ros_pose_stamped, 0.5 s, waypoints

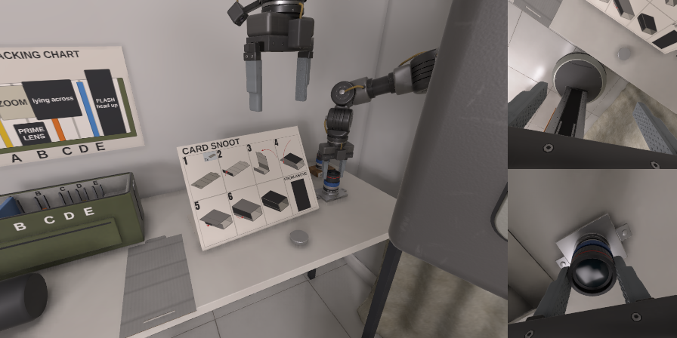R 476 -471 86, 0 0 -100, -59 -81 0, 53. L 384 -50 424, 0 0 -100, 0 -100 0, 110. Base. Camera 112 277 492, 65 -62 -43, -70 -72 -3
right_pose: {position: {x: 0.4765, y: -0.4715, z: 0.0864}, orientation: {x: 0.950, y: -0.311, z: 0.000, w: 0.000}}
right_gripper: {position: 0.0527}
left_pose: {position: {x: 0.3844, y: -0.0499, z: 0.4244}, orientation: {x: -1.000, y: 0.000, z: 0.000, w: 0.001}}
left_gripper: {position: 0.1100}
base: {forward: 0.0000, left: 0.0000, turn_left: 0.000}

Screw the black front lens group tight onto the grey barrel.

right_pose: {position: {x: 0.4762, y: -0.4709, z: 0.0862}, orientation: {x: 0.952, y: -0.307, z: -0.001, w: 0.000}}
right_gripper: {position: 0.0627}
left_pose: {position: {x: 0.3845, y: -0.0494, z: 0.4244}, orientation: {x: -1.000, y: 0.000, z: 0.000, w: 0.001}}
base: {forward: -0.0001, left: 0.0000, turn_left: 0.000}
